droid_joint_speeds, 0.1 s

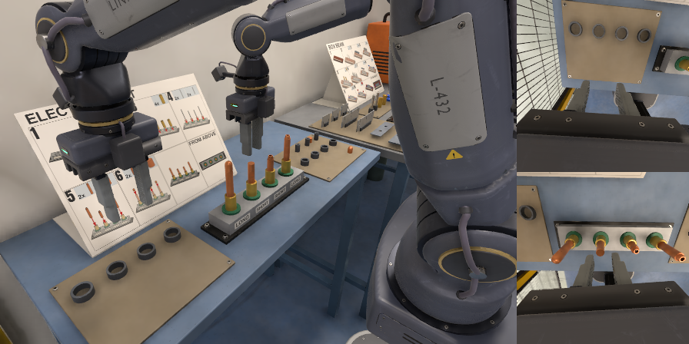R joints -40 53 1 68 -17 73 41, 471 112 159, 0 0 -100, 10 -99 0, 28. L joints 19 18 0 86 -20 71 -13, 448 412 184, 0 0 -100, 0 -100 0, 42. Torso joints 529. Base. Camera 73 574 448, 55 -67 -50, -77 -64 0

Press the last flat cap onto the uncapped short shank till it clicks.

[0.19, -0.33, -0.04, 0.18, -0.01, 0.09, -0.21, 0.75, 0.00, 0.00, 0.00, 0.00, 0.00, 0.00, 0.00, 0.62, 0.000, 0.000, 0.000, 0.00]
